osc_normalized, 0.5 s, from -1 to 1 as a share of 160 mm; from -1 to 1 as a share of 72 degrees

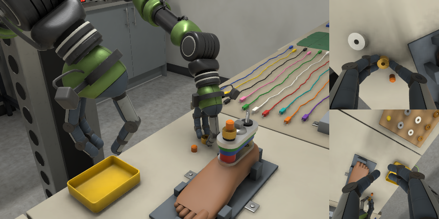R 530 -270 199, 0 0 -100, -85 -52 0, 17, tips 0 -17 145, 12 16 147, -12 16 147. L 486 77 18, -5 3 -100, 84 -54 -5, 20, tips 0 19 145, 12 -19 147, -12 -18 146. Base. Camera 865 -500 464, -60 65 -47, 75 66 -4

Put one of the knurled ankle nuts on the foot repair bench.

[0.000, 0.000, 0.000, 0.000, 0.000, 0.000, 0.73, 0.000, 0.000, 0.000, 0.000, 0.000, 0.000, 0.000, 0.000, 0.000, 0.000, 0.000, 0.000, 0.000, 0.000, 0.000, 0.54, 0.000, 0.033, 0.004, 0.000, -0.030, 0.003, 0.000, -0.027, 0.003, 0.000, 0.000, 0.000]
